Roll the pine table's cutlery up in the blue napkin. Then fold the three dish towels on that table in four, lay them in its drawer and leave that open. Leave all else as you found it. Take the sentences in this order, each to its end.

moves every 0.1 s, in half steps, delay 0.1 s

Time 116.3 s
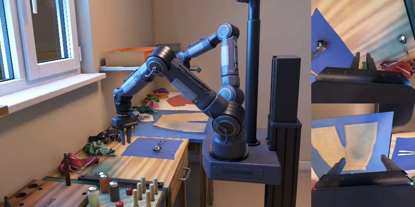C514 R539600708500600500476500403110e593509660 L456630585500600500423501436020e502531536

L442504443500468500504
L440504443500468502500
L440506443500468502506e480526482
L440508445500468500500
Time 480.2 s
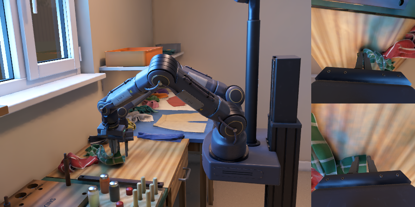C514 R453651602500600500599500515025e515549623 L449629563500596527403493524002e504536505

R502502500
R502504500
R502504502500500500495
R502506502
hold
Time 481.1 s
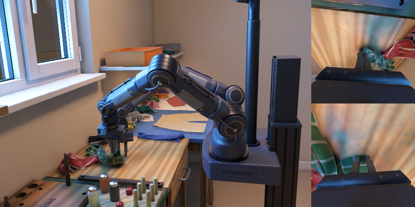C514 R452652602499600500599501515020e515550623 L449629563500596527403493524002e504536506

hold
R504504502500500498497
hold
R506504501500500500494
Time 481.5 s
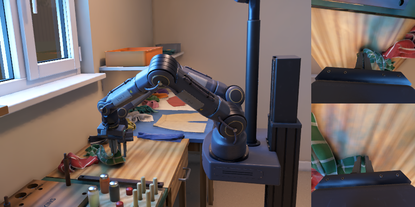C514 R452652602499600500599501515011e515550623 L449629563500596527403493524002e504536505

R506504501500500500494
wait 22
R504506502
hold
R504504502
hold
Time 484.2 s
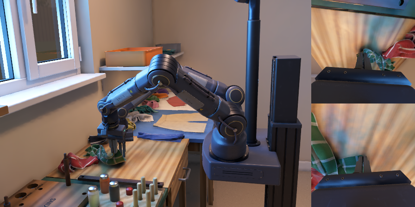C514 R452652602499600500599501515003e515550623 L449629563500596527403493524002e504536505

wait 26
R508488505500504500500 L502494502498498500500
R511470507502510504500 L504488502496498502500
R511446511501516508500 L508480505493498505500
R515430514501520508500 L510474505493498507500
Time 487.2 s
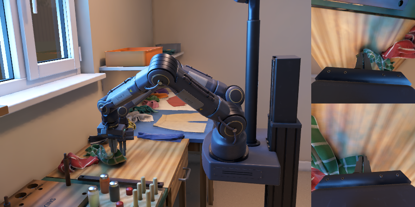C514 R454648603497600501599503510003e518544624 L449628564499597525403493523002e505534507

R516426516501520510500 L508468505491498507500
R517426514501518510500 L508466505491498507500
R517426514503514510500 L510462505493500507500
R518426516503514512500 L510458505495500510500
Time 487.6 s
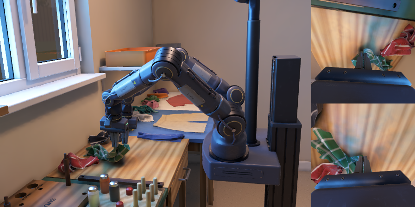C514 R457632606490599502599510496003e528531625 L450621565493598519403489522002e510528509

R520428516501512512500 L511454507495498511500
R522426517500512514500 L511448507495498513500
R523428515502510514500 L511444505496498516500
R523428515502510514500 L514440504498498518500
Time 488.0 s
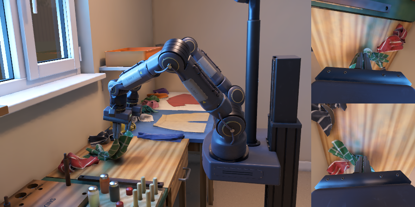C514 R461616609480598505597521487003e540520627 L452611566484598515404481522002e518521510

R523428515500510514500 L513438505498498518500
R523428515500508514500 L511438505498498518500
R521428512502506514500 L513438505498500516500
R521428510502504514500 L513438505498500516500
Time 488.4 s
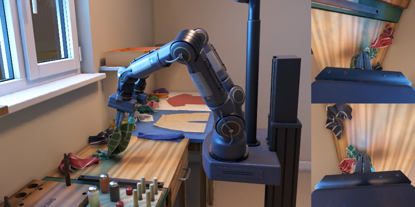C514 R465600612470595507593531481003e553512630 L455598567471595514407468521002e528515509

R519428508502504514500 L515436506498500518500
R519428508504504517500e556478506 L515432506500500518500
R519426506504502517500e555482508 L515430506500500516500
R519424506502502516500e553484516 L516430504500498518500
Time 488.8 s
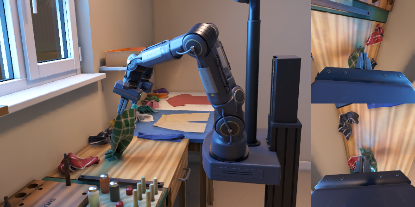C514 R469584614459590511588543479003e565507633 L458583568459590513412457521002e539511508

R517426508504502519500 L516428504500498518500
R517428506504502519500 L518428504502500518500
R516444504502500514500 L514440504502500514500
R510460503503500510500 L510458503501500510500
